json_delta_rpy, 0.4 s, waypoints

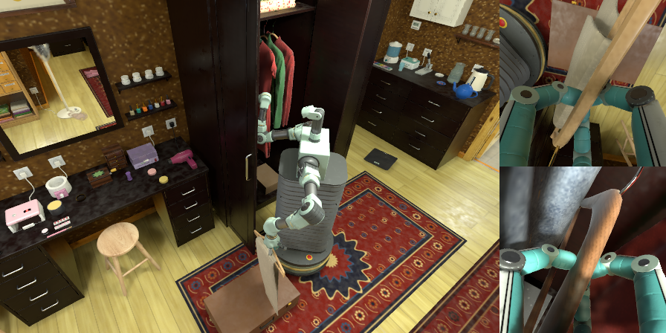R 560 -489 1184, 77 -54 -33, -58 -82 -2, 7, tips 0 -16 132, 3 8 129, -9 4 131. L 195 525 777, -5 -2 -100, 5 100 -2, 0, tips 0 5 133, 5 -4 133, -5 -4 132. Camera 149 1477 2275, 14 -73 -67, -98 -18 0

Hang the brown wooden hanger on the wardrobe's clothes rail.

{"right": {"position": {"x": 0.3, "y": 0.3, "z": 92.3}, "rotation": {"roll": -0.1, "pitch": -0.2, "yaw": 0.0}, "grip": 0.00, "thumb": {"thumb_x": 1.0, "thumb_y": 19.2, "thumb_z": -15.1}, "index": {"index_x": -13.0, "index_y": -15.9, "index_z": -23.8}, "middle": {"middle_x": 11.0, "middle_y": -14.0, "middle_z": -8.0}}, "left": {"position": {"x": -0.1, "y": -0.3, "z": 94.4}, "rotation": {"roll": -0.1, "pitch": -0.1, "yaw": 0.0}, "grip": 0.14, "thumb": {"thumb_x": 0.0, "thumb_y": -18.9, "thumb_z": -17.0}, "index": {"index_x": -23.9, "index_y": 14.0, "index_z": -26.0}, "middle": {"middle_x": 23.1, "middle_y": 14.1, "middle_z": -26.0}}}
